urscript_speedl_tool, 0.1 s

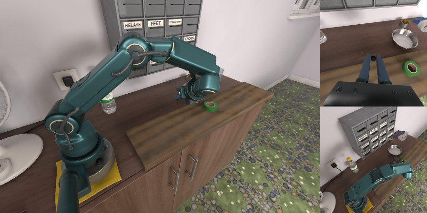R 78 306 474, -19 64 74, 97 0 24, 16. Camera 421, 0 60 80, 100 0 0

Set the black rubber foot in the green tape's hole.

speedl(in_tool([0.008, 0.170, 0.009, -0.55, 0.07, 0.48]), a=5)
rq_move(254)
